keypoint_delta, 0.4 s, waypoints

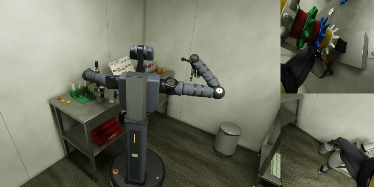R 477 529 1341, 0 100 0, 63 0 78, 96, tips 15 -12 123, 21 106 124, 4 106 125, -13 107 122, -28 104 102. L -435 806 1725, -3 97 22, -99 0 -11, 15, tips 17 -25 107, 17 -66 107, 6 -44 68, -10 -40 60, -21 -40 54. Base. Camera 1613, 1 46 89, 100 -2 0

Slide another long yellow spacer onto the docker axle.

R500500500t500500500 L500490500504500501496500500t500499499i500503499m500499497r499498498l500499498 B500500500
